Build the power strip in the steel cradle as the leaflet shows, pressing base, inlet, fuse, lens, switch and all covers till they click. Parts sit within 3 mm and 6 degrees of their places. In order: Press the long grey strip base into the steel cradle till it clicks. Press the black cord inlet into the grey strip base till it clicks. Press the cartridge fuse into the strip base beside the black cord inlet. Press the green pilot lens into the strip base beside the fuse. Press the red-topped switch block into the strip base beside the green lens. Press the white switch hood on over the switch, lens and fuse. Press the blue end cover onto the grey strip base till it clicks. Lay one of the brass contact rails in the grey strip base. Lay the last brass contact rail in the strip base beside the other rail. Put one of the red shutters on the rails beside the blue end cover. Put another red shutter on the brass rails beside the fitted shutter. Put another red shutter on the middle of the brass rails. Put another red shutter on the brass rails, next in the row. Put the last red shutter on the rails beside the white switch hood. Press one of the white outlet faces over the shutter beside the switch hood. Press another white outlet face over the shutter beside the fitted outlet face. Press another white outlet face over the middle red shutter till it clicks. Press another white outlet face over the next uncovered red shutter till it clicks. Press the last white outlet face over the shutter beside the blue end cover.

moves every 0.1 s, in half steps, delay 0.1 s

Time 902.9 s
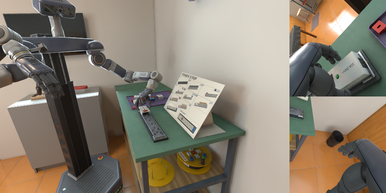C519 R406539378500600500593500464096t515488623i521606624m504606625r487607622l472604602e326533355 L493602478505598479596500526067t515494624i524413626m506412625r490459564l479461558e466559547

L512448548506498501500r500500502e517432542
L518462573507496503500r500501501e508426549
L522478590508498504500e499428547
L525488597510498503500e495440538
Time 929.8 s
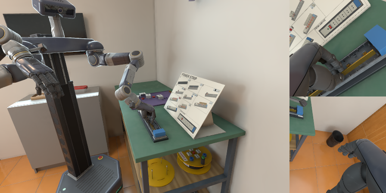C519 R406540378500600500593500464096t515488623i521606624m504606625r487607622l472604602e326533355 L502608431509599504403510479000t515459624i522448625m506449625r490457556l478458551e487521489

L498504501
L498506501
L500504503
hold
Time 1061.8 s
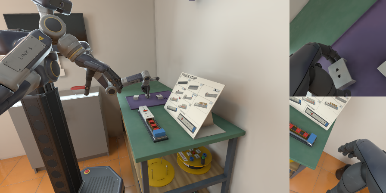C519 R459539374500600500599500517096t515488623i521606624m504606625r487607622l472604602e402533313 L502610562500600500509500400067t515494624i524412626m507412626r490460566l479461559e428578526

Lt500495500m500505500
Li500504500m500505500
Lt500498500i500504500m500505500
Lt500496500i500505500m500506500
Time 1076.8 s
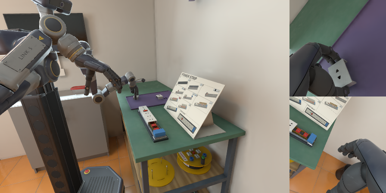C519 R459539374500600500599500517096t515488623i521606624m504606625r487607622l472604602e402533313 L475610557499600500492500400050t515487624i524421625m506421625r490460564l479461558e403590512

L499470498t504458487i498523495m500522493r500500497l501500497
L501458484500504500500
L509458461500510500500r500500497l500500498
L510470459500512500500r499500497l500500498
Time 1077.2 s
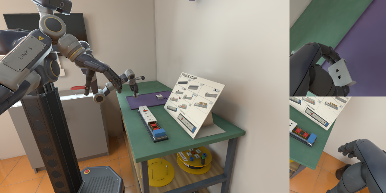C519 R459539374500600500599500517096t515488623i521606624m504606625r487607622l472604602e402533313 L476603553500600500488500401049t515486624i524421625m507421625r491460560l479461554e405589514

L504486478
hold
Lr500499498l500499499
hold
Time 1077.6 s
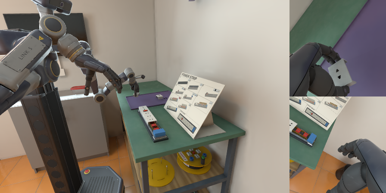C519 R459540373500600500599500517096t515488623i521606624m504606625r487607622l472604602e402533313 L476601550500600500485500401049t515486625i524421625m507421625r490460558l479461553e405589514

hold
L506480474500508500500r500498499l500499499e506496513
L514462444500516500500e514494517
L518462418500520500500e520496510
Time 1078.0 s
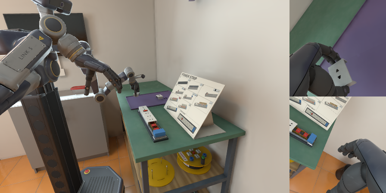C519 R459539374500600500599500517096t515488623i521606624m504606625r487607622l472604602e402533313 L478598546500600500481500402049t515486625i524421625m507421625r490458556l478459552e406589515

L522474406499524498500e521498502
L524484399499528498500e523498498
L524488399500528500500e528496497
L524490399500526500500e533492498
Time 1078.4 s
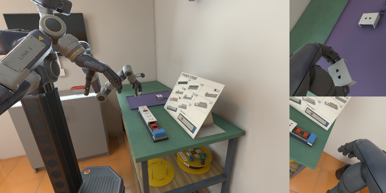C519 R459540373500600500599500517096t515488623i521606624m504606625r487607622l472604602e402533313 L483593526500600500463500407049t515486625i524421625m507421625r490458556l478459551e410588516

L523492398498526501500e538492495
L523494398497528500500e537500473
L526494398497528500500e534506454
L526496398499528498500e535502453
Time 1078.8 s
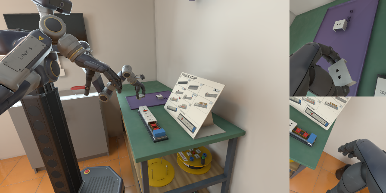C519 R459540374500600500599500517096t515488623i521606624m504606625r487607622l472604602e402533313 L488592503500600500445500416049t515486625i524421625m507421625r490458556l478459551e418587513

L523498398500528500500e538496463
L523498398500526500500e542490473
L524498399499526498500e548484478
L524498399497528500500
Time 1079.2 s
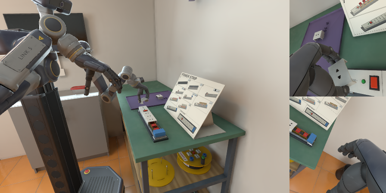C519 R459539373500600500599500517096t515488623i521606624m504606625r487607622l472604602e402533313 L494591480500600501429500429049t515486625i524421625m507421625r490458556l478459551e427586505

L524498399497528500500
L524500399499528498500
L524502399499528498500
L524502399497526500500
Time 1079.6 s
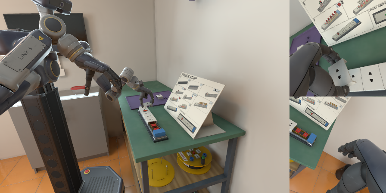C519 R459540373500600500599500517096t515488623i521606624m504606625r487607622l472604602e402533313 L500591455500600500415500448049t515486625i524421625m507421625r490458556l478459551e440581497

L524504399497526500500
L522510401499528498500e538472463
L523516405499526498500
L520528422499522498500
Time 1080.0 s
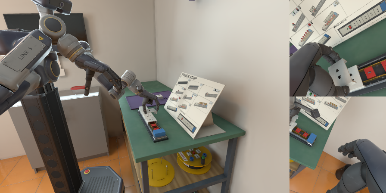C519 R459540373500600500599500517096t515488623i521606624m504606625r487607622l472604602e402533313 L505593435500600500407500464049t515486625i524422625m507421625r490458556l478459551e446577490

L514540444497516500500
L506546471497510500500
L501544494
L498526504
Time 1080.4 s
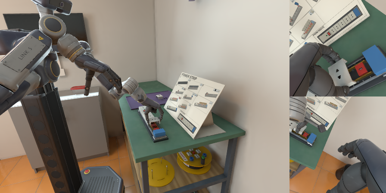C519 R459540373500600500599500517096t515488623i521606624m504606625r487607622l472604602e402533313 L507603424500600499404500474049t515486625i524422625m507421625r490458556l478459551e447576485

L498508504
hold
hold
hold
hold
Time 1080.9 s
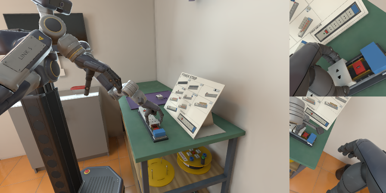C519 R459540373500600500599500517096t515488623i521606624m504606625r487607622l472604602e402533313 L507604425500600499404500474049t515486625i524422625m507421625r490458556l478459551e446576485

L499498506
hold
L498498504
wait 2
L498502504
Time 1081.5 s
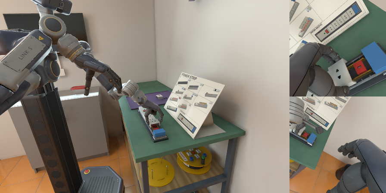C519 R459540373500600500599500517096t515488623i521606624m504606625r487607622l472604602e402533313 L507604425500600499404500474049t515486625i524422625m507421625r490458556l478459551e446576486

L497504507
L497504507
L498504504502500499500
L497506502
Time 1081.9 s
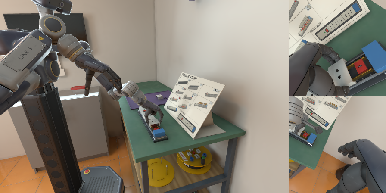C519 R459540373500600500599500517096t515488623i521606624m504606625r487607622l472604602e402533313 L507605426500600499404500474049t515486625i524422625m507421625r490458556l478459551e446577486

L498508501
hold
hold
hold
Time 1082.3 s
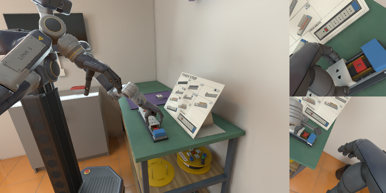C519 R459540373500600500599500517096t515488623i521606624m504606625r487607622l472604602e402533313 L507607426500600500404500474049t515486625i524422625m507421625r490458556l478459551e445577486

L500506503498500501500t505458487l500499500
L500512503
L498516504
L497522502
L497526502
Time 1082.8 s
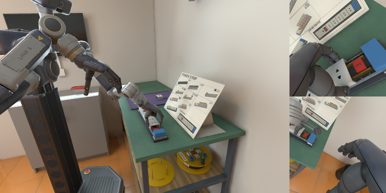C519 R459539373500600500599500517096t515488623i521606624m504606625r487607622l472604602e402533313 L507607426500600499404500474049t516486625i524422625m507422625r490457556l478458551e445577486

L497528502t503458487i498521496
hold
L497526502
hold
L497524502
L497516502
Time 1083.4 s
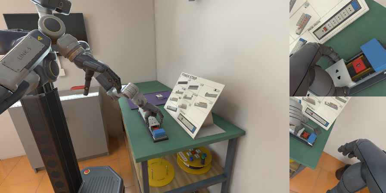C519 R459539373500600500599500517096t515488623i521606624m504606625r487607622l472604602e402533313 L508608426501600498404500473049t515487624i524423625m507423624r490457556l478458551e445577486

L497506502
L497498502
L497494502
L497492502
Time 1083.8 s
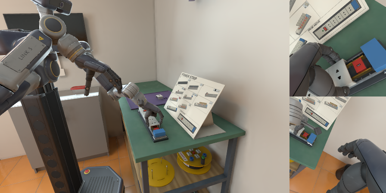C519 R460540373500600500599500517096t515488623i521606624m504606625r487607622l472604602e402533313 L507607426499600499404499473050t515487624i524423625m507422625r490457556l478458551e445577486

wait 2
Lt501477496i499511498m499511497
Lt500501500i500501500m500501500
Lt500502500i500499500m500499500
Lt500502500i500497500m500498500
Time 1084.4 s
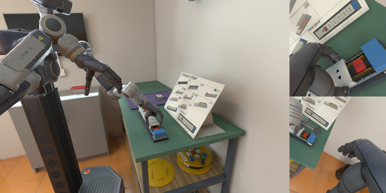C519 R460540373500600500599500517096t515488623i521606624m504606625r487607622l472604602e402533313 L507607426500600499404500473052t515489624i524421625m507421625r490457556l478458551e445577486

Lt500503500i500496500m500497500
Lt500507500i500493500m500492500r500501502l500501501
Li500493500m500492500r500503503l500500503
Lt500503500i500496500m499495500r500502506l500501503
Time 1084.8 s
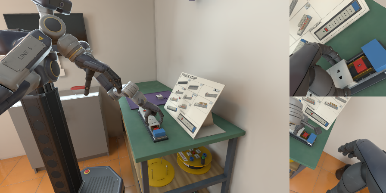C519 R459540373500600500599500517096t515488623i521606624m504606625r487607622l472604602e402533313 L507606426500600499404500474064t515494624i524415626m507415625r490458557l478459552e445577486

Lt500499500r500501504l501503504
Lr500500503l501502505
L497488502r500500502l500500503
L498466504r500500502l500499503e516488501
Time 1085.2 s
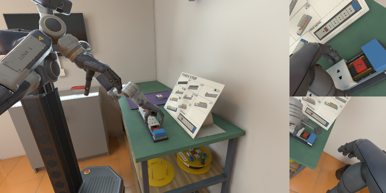C519 R459540373500600500599500517096t515488623i521606624m504606625r487607622l472604602e402533313 L507606426500600499404500474067t515495624i524413626m506412625r490460562l478461557e445577486

L501452522499492498500r500500502
L508452556497480500500r500500502
L510464583496470498500i499500500r500500502l501501501
L515476600496464498500
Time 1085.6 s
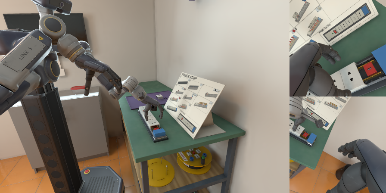C519 R459540373500600500599500517096t515488623i521606624m504606625r487607622l472604602e402533313 L508598431500600498406500467067t515494624i524413626m506412625r490460564l478460559e447576488

L514486606496462498500
L515490607496462498500e488508535
L514494606496462498500e488506535
L514494606498462497500
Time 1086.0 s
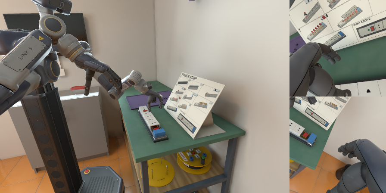C519 R459540373500600500599500517096t515488623i521606624m504606625r487607622l472604602e402533313 L512594456504600495421500439067t515494624i523413625m506412625r490460566l479461560e443579497

L514496606498462497500
L514498606498462497500
L515500607498462497500
L515500607499462496500
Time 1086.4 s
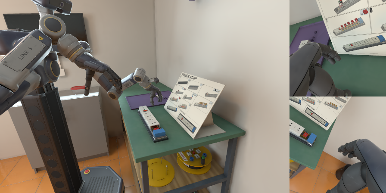C519 R459540373500600500599500517096t515488623i521606624m504606625r487607622l472604602e402533313 L516594476507600494438500421067t515494624i523413625m506412625r490460566l479461560e441580501

L514500606499462496500e500494524
L513500604499462496500e504492527
L514500606499462496500
L514502606499462496500
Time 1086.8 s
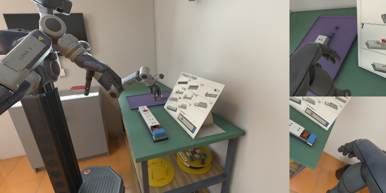C519 R459540373500600500599500517096t515488623i521606624m504606625r487607622l472604602e402533313 L520594502512599495467500406067t515494624i523413625m506412625r490460566l479461560e440579507

L514504606499462496500
L513506604499462496500
L515506604501462494500
L514510603501462494500
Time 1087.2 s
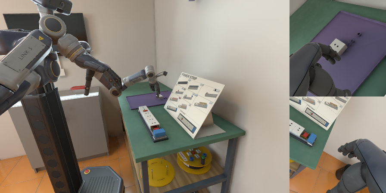C519 R459540373500600500599500517096t515488623i521606624m504606625r487607622l472604602e402533313 L523595522515599498492499400067t515494624i523413625m506412625r490460566l479461560e442577510

L512512600501464494500e520472525
L512516592502466496500
L509522575502472496500
L506528550502480496500
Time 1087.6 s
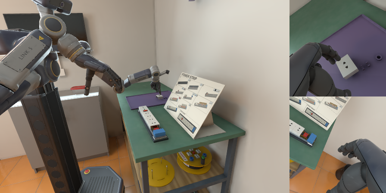C519 R459539374500600500599500517096t515488623i521606624m504606625r487607622l472604602e402533313 L527599546518598504522500402067t515494624i523413625m506412625r490460566l479461560e448570515

L503524528
L500510510502496499500
hold
hold
